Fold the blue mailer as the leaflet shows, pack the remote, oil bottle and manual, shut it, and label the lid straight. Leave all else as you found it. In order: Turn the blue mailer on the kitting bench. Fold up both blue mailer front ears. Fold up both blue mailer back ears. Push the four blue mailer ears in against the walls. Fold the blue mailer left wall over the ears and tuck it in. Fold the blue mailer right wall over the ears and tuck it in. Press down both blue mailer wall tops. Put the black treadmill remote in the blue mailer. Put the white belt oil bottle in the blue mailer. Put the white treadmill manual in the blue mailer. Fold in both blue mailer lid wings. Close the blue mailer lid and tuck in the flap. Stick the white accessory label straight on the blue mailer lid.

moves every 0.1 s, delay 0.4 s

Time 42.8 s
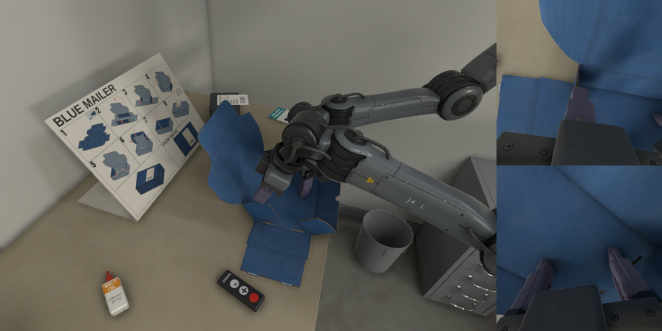C541 R534644397500600500450500586076e623578410 L509626365466594510528500596000e603589311

R502509500 L505513497
hold
hold
hold
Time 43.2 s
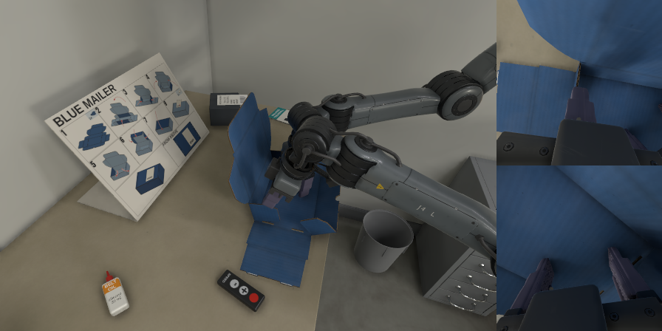C541 R534644397500600500450500586076e623578410 L514628364467594510528500596000e607591309

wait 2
Re503502495
hold
R503498500500500503500
R506481501499500506500
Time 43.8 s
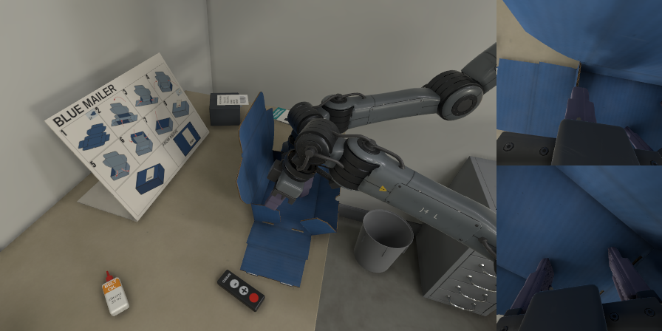C541 R534644397500600500450500586076e623578410 L514629364467594510528500596000e607591309

R510468501499497506500
R513468502500491505500
R515477502500486503500
R516488502501483500500
